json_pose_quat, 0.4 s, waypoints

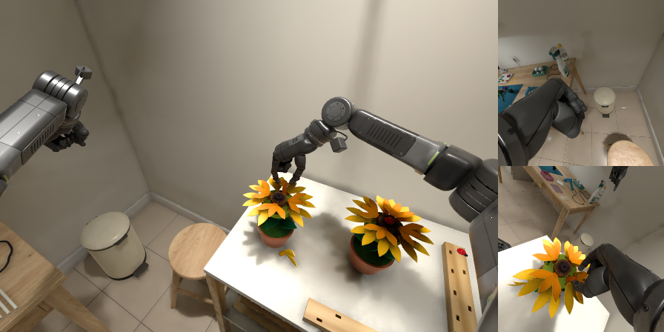R 507 -253 1022, -6 5 -100, 37 93 2, 12, tips 15 28 124, 15 66 126, 6 43 74, -10 40 67, -21 39 60. L 730 276 1097, 31 -14 -94, -37 -93 2, 0, tips 21 -44 80, 18 -47 124, 6 -44 74, -10 -40 67, -22 -39 60. Base. Head -16 39. Camera 79 -25 1464, 74 -21 -64, -28 -96 0
{"right": {"position": [0.507, -0.253, 1.022], "rotation": [0.035, -0.188, -0.981, -0.019], "gripper": 0.012, "thumb": [0.015, 0.028, 0.124], "index": [0.015, 0.066, 0.126], "middle": [0.006, 0.043, 0.074], "ring": [-0.010, 0.040, 0.067], "little": [-0.021, 0.039, 0.060]}, "left": {"position": [0.730, 0.276, 1.097], "rotation": [0.041, 0.968, -0.184, 0.167], "gripper": 0.000, "thumb": [0.021, -0.044, 0.080], "index": [0.018, -0.047, 0.124], "middle": [0.006, -0.044, 0.074], "ring": [-0.010, -0.040, 0.067], "little": [-0.022, -0.039, 0.060]}, "base": [0.000, 0.000, 0.000], "head": [-0.281, 0.682]}

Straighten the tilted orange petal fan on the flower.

{"right": {"position": [0.508, -0.253, 1.005], "rotation": [0.039, -0.189, -0.981, -0.019], "thumb": [0.015, 0.027, 0.124], "index": [0.015, 0.066, 0.125], "middle": [0.006, 0.044, 0.074], "ring": [-0.010, 0.040, 0.066]}, "left": {"thumb": [0.021, -0.044, 0.081], "index": [0.018, -0.048, 0.125], "middle": [0.006, -0.043, 0.074]}}
